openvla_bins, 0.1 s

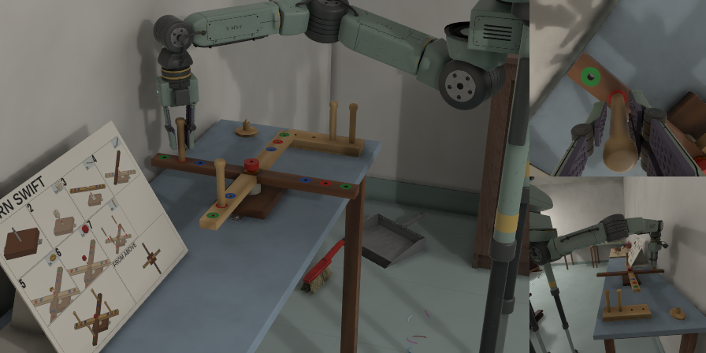R -188 -82 1940, 2 90 44, 94 -17 29, 24. Base. Camera 898, -1 -90 -44

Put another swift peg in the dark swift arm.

128 128 128 128 128 128 86 128 128 128
